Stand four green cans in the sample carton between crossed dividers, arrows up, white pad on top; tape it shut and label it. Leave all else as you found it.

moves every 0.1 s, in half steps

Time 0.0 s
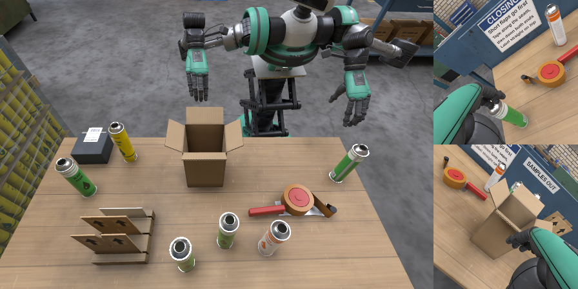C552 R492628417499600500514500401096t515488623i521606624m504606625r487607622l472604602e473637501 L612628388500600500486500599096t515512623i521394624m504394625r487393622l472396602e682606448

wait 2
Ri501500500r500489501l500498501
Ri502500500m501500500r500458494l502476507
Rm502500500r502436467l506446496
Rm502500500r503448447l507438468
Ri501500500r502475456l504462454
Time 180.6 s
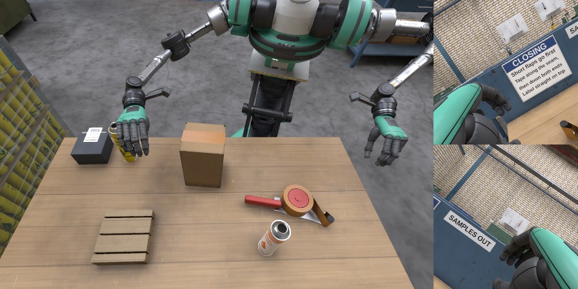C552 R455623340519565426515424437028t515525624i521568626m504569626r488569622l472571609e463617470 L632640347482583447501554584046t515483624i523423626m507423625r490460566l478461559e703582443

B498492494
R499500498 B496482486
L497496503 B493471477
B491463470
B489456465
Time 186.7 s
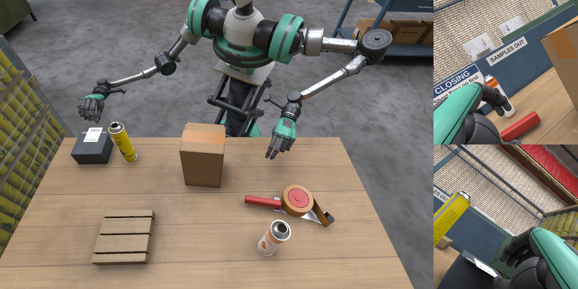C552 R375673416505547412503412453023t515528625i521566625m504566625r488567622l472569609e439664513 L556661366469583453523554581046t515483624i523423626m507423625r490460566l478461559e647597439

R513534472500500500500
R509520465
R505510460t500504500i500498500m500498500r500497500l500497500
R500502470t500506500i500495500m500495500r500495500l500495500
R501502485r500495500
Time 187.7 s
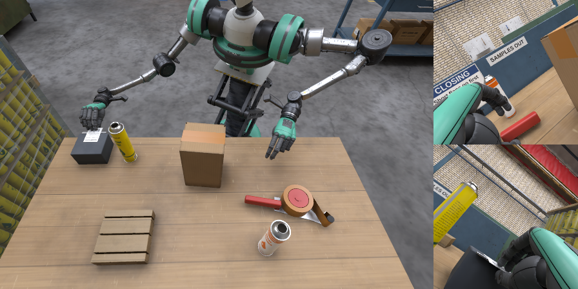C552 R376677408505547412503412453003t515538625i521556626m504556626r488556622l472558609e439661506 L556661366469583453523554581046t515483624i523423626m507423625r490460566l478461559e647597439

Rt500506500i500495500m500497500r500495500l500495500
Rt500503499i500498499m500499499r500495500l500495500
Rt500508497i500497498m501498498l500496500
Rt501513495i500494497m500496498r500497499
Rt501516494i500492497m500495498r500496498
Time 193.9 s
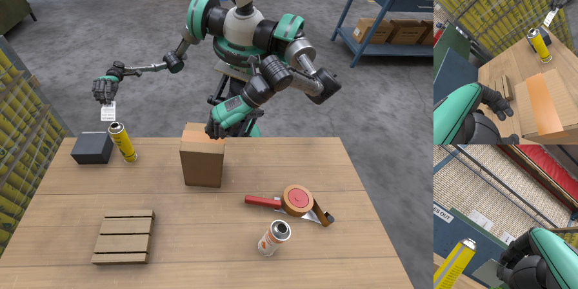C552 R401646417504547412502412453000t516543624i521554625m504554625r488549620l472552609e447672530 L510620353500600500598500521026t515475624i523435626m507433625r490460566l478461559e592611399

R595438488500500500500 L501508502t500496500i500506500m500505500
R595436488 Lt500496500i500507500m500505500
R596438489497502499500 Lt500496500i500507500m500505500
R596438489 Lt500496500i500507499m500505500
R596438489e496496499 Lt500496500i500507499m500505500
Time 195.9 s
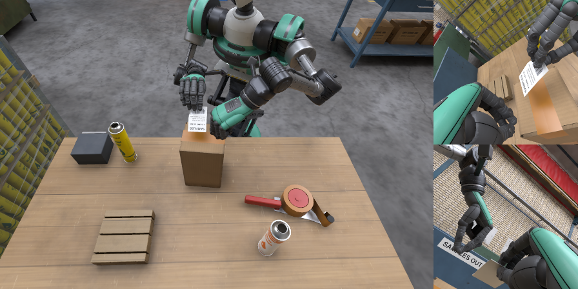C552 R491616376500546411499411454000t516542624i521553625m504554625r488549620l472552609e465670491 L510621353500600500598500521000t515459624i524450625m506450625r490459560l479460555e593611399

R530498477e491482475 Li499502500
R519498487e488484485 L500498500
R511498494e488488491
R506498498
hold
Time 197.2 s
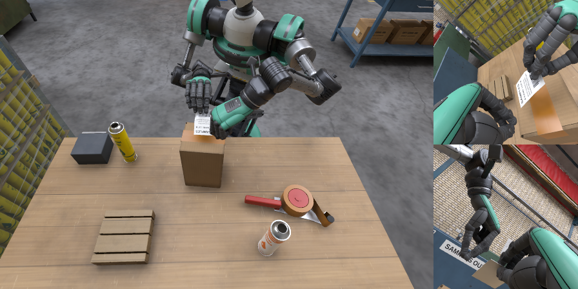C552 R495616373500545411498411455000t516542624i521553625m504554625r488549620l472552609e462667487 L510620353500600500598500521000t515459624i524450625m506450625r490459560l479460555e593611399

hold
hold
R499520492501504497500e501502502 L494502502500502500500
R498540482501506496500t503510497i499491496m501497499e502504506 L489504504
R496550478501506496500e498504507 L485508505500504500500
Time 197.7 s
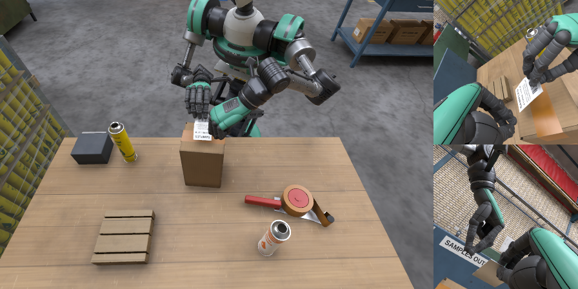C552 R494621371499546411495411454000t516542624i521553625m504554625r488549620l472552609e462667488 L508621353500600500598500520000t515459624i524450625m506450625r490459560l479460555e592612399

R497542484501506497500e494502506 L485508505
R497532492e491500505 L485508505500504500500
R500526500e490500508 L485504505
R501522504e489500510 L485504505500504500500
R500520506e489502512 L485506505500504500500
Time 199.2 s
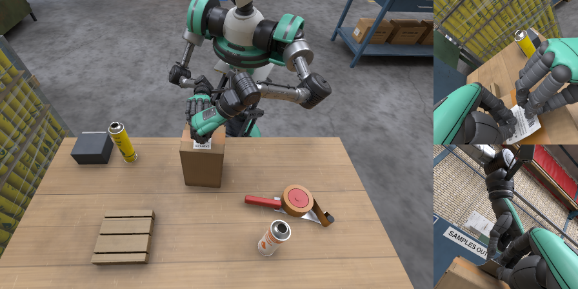C552 R494631371497546411494411454000t516542624i521553625m505554625r488549620l472552609e460668492 L496634358500600500599500513000t515459624i524450625m506450625r490459560l479460555e586616399

L499522504
L501518502
L500514500
L502512499
hold
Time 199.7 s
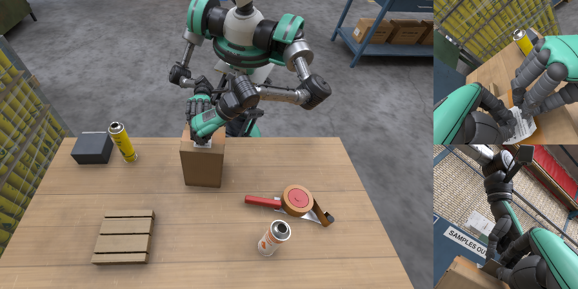C552 R494632371497546412494412454000t516542624i521553625m505554625r488549620l472552609e460668492 L495635359499600500599501513000t514459624i523451625m506450625r490459560l479460555e587617399

hold
Rt501506498i499496498m500498499
Rt500501500i500500501m500499500
Rt500499500i500501500m500501500r500501500l500501500
Rt500499500i500502500m500502500r500502500l500502500
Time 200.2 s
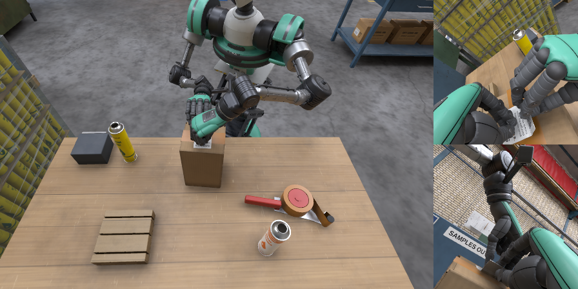C552 R494632371497546411494411454000t516538625i521553625m505554625r488550620l473552609e460668492 L495636359499600500599501513000t514459624i523451625m506450625r490459560l479460555e587617399

Rt500499499i500503499m500503500r500503500l500503500
Rt500499499i500504500m500504500r500504500l500504500
Rt500495499i500506500m500506500r500509500l500509500 Lt501494498i500502499m500503499r499500501
Rt500495499r500509501 Lt502489497i499504498m500505498r499499500
Ri500504500m499503500l500507500 Lt502486495i498506497m500506497r500499498l500499498
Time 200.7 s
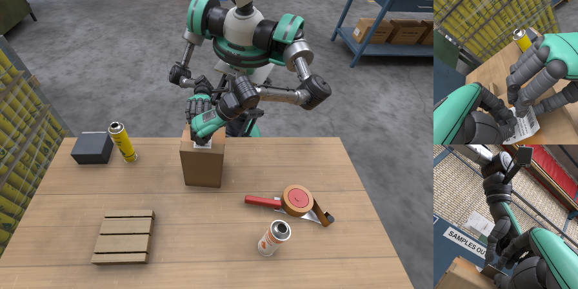C552 R494631371497546411494411454014t515531625i521560625m505561625r488559621l473561609e460668492 L496636359499600500599501513000t515458624i524451625m506451625r490459560l479460555e587617399

Rt500498499
Rr500502500 Li498506498r500499497
Ll500499498
R501500502t499501499 Lr499499498
R500500506
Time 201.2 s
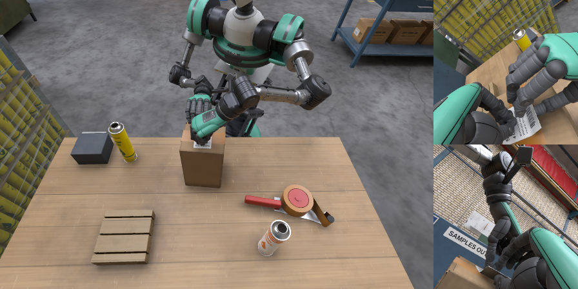C552 R494631371497546411494411454016t515530624i521561625m504562625r488562621l472564609e460668492 L496636359499600500599501513000t515457623i523451625m507451625r490457557l478458551e587617399

R501500510t499502500
R501498515
R502498516
R502498518t500502500
R502498523
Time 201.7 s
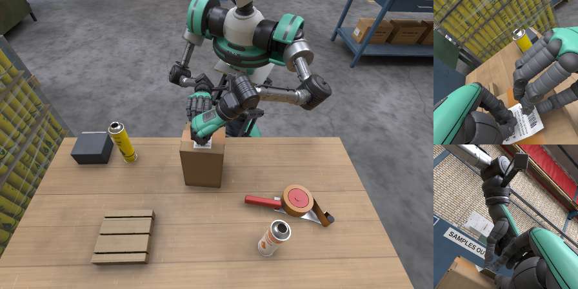C552 R495631374497546411494411454014t515532624i521561625m504562625r488562621l472564609e459669494 L496636359499600500599501513000t515457623i523451625m507451624r489457556l478458551e587617399

R500500525t500501500
R487494530
R468482537t500499500
R449474541
R441470544499500498500e443482537
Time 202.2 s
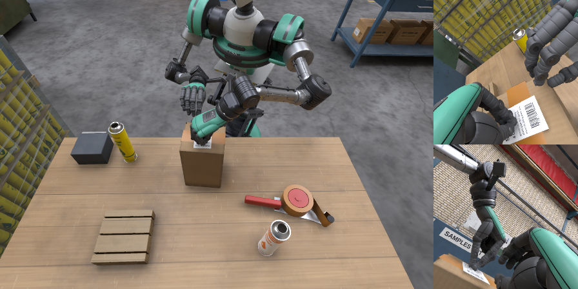C552 R487628383497546411494411454014t515532624i521561625m504562625r488562621l472564609e453669500 L496636359499600500599501513000t515457623i523451625m507451624r489457556l478458551e587617399

R453476536 L501502502
R474486518 L502492506
L501486515
L500484525
R503500501 L499492532
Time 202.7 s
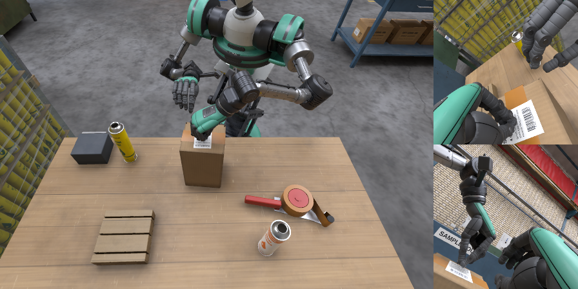C552 R483625386497546411493411454014t515532624i521561625m504562625r488562621l472564609e447667504 L496634363500600500599500513000t515457623i523451625m507451624r489457556l478458551e588617399

L497502529
L498512520
L501518508
L501510504
L500494506t501496499i499502499m499502499r500499498l500499498
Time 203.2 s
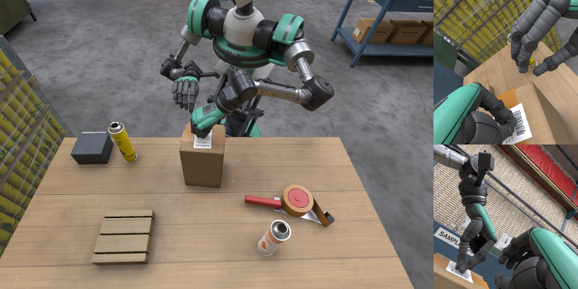C552 R483625387497546411493411454014t515532624i521561625m504562625r488562621l472564609e447667504 L495636366500600500599500513000t515457623i523451625m507451624r489457556l478458551e590618399

L501486515t501492497i499504498m499504498r500500499l501500500
L502484525t501488495i498506497m499506497
L504492528r500500501
L503504527
L502512518
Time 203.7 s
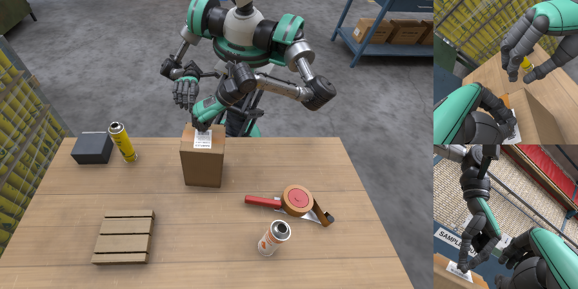C552 R483625387497546411493411454014t515532624i521561625m504562625r488562621l472564609e447667504 L496634372500600500599500513000t515457623i523450625m506451625r490457556l478458551e592618400

L501518508
L501514502t501492497i499505498m500504498r500499498l500500499
L500508500t501500500i500501500m500501500r500500499
Lt501494499i499504499m500503499r500501501l500501501
Lt501489496i498506498m499505497
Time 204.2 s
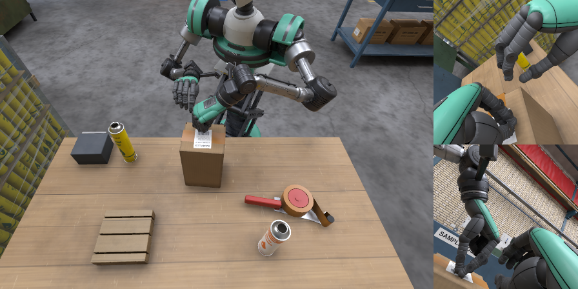C552 R483625387497546411493411454014t515532624i521561625m504562625r488562621l472564609e447667504 L496636373499600500599501513000t515457624i524450625m506451625r490458556l478458551e593619400

Lm499506497r500500501
L499508498
Lr500499499l500499499
Lt502489496
hold
R499500496
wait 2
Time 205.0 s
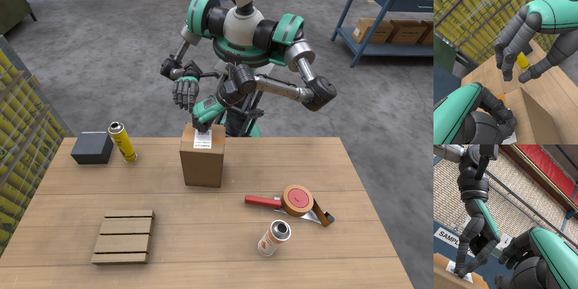C552 R483625387497546411493411454014t515532624i521561625m504562625r488562621l472564609e447667504 L496636372500600500599500513000t515457624i524450625m506451625r490457555l478458550e593619400

Lt501496499i500503499m500502499r500499498l500500499
Lt500499499i500502499m500500499r499500500l501501500
Lt500497499m500501499r500501502l501501502
R494496500t500496500i500504500m500504500r500504500l500504500 L500504500t501492497i499504498m500504498
R470478506t500491500i500509500m500509500r500509500l500510500 L504488499t501488495i498506497m500506497
R443458514t500486500i500514500m500514500r500511500l500514500 L507468495t501489496i498506498
R428444519t500483500i500517500m500515500r500512501l500514500 L514446493t501500499i500497500m500496500r500500501l501500501
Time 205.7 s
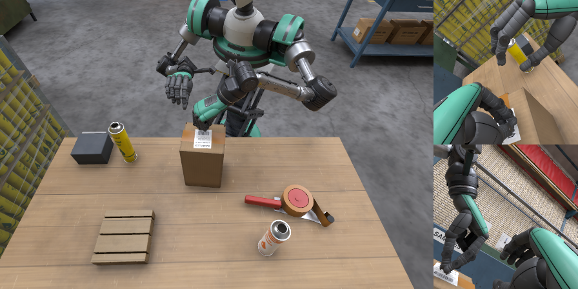C552 R475620388497546411493411454036t515522624i521572625m504573625r488572621l472575609e442664505 L497632372500600500599500513000t515456623i524450625m506451624r490458558l478459553e593618400

R431448520t500485500i500515500m500514500r500513501l501512500 L525440491t500520502i501480502m501480502r500500502l500500503
R456466513r500511500 L542436487t500528502i501468501m501470502r500502507l500501504
R483486506m500505500 L558434479t499531501i500475500m500476500e522468501
Rl500503500 L568430476i499482499m499482499l500500503e529466503
Rl499502500 L564434477r500500502l500500502
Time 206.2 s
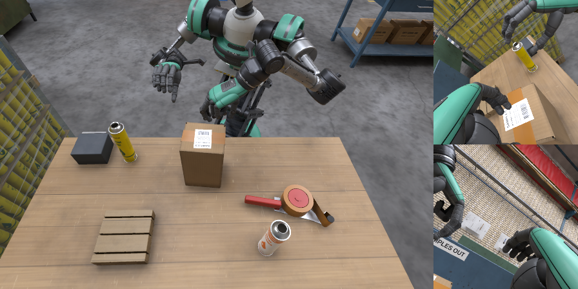C552 R468614390498546411493411454060t515509624i521584625m504584625r488584622l473586609e435658508 L510615368500600500599500513055t515488624i524418626m506419625r490460565l478460557e597611400

L540458488i499496499
Lr500500501
R500500500
L500500500l501501501
hold
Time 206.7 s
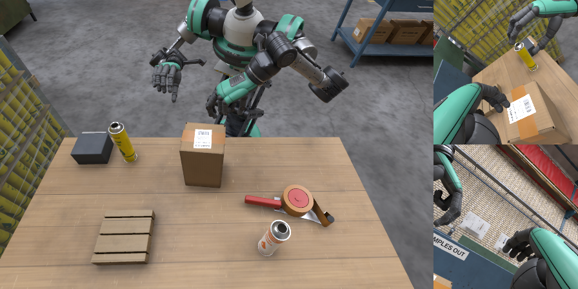C552 R468614390497546411493411454060t515509624i521584625m504584625r488584621l472587609e435659508 L513612367500600500599500513060t515491624i524416625m506416625r490460566l478460559e598609400

hold
L500500500
R501500502
hold
hold
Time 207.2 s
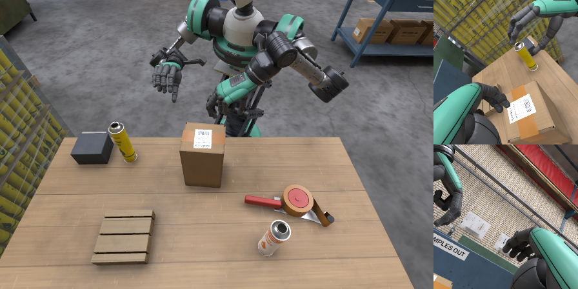C552 R468614390497546411493411454060t515509624i521584625m504584625r488584621l472587609e435659508 L513612366500600500599500513060t515491624i524416625m506416625r490460566l479461559e598609400

hold
hold
hold
hold
hold
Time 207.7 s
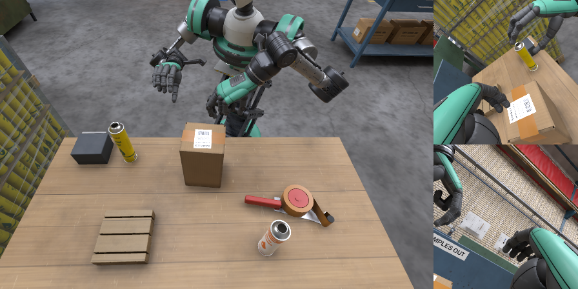C552 R468614390497546411493411454060t515509624i521584625m504584625r488584621l472587609e435659508 L513612366500600500599500513060t515491624i524416625m506416625r490460566l479461559e598609400

done
